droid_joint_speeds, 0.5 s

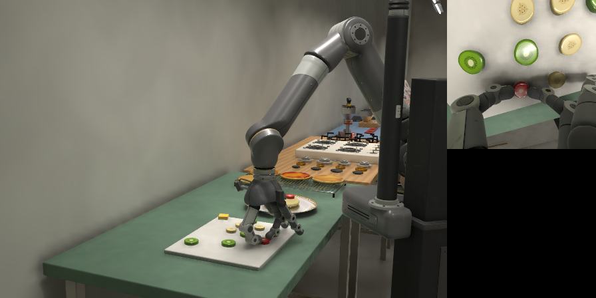R joints -67 25 27 118 -30 49 157, 55 459 19, 1 -2 -100, 43 -90 2, 22, tips 0 -25 158, 30 122 160, 0 21 160, -30 117 164. Torso joints 666. Base. Camera -1219 970 510, 94 -29 -17, -29 -96 1

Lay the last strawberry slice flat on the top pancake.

[0.00, -0.01, 0.01, 0.00, 0.01, 0.02, -0.01, 0.88, 0.000, 0.000, 0.000, 0.000, -0.003, 0.000, 0.000, 0.000, 0.000, 0.000, 0.000, 0.000, 0.000, 0.000, 0.000, 0.000]
